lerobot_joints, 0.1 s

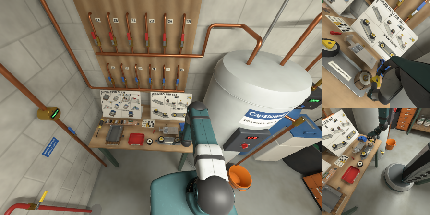R joints 8 86 99 -44 0, 529 -49 69, 4 -1 -100, 99 -13 4, 11, tips 17 29 106, 17 65 108, 6 45 63. Torso joints 936. Camera 18 167 1105, 66 -6 -75, -9 -100 0
{"j1.pos": 7.8, "j2.pos": 85.5, "j3.pos": 99.1, "j4.pos": -44.1, "j5.pos": 0.0, "grip.pos": 12, "thumb_x.pos": 17.4, "thumb_y.pos": 28.6, "thumb_z.pos": 106.0, "index_x.pos": 17.4, "index_y.pos": 64.7, "index_z.pos": 108.3, "middle_x.pos": 6.2, "middle_y.pos": 44.8, "middle_z.pos": 63.0, "t1.pos": 936.3}

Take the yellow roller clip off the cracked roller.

{"j1.pos": 12.5, "j2.pos": 85.5, "j3.pos": 101.6, "j4.pos": -45.0, "j5.pos": 0.1, "grip.pos": 0, "thumb_x.pos": 17.5, "thumb_y.pos": 35.7, "thumb_z.pos": 102.9, "index_x.pos": 19.4, "index_y.pos": 53.8, "index_z.pos": 103.3, "middle_x.pos": 6.2, "middle_y.pos": 44.3, "middle_z.pos": 63.2, "t1.pos": 936.2}
